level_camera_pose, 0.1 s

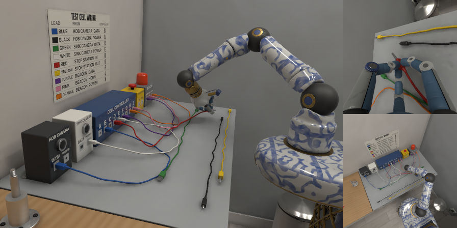R 209 379 1240, 54 66 52, -47 75 -46, 6, tips 0 -8 141, 12 3 144, -12 3 143. Base. Camera 433, 2 32 95, 100 -7 0
R552595560554566552453575454006t500500500i500500500m500500500 B500500500

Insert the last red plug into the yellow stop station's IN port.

R552592560554566552453575454019t500516489i467487473m533488473
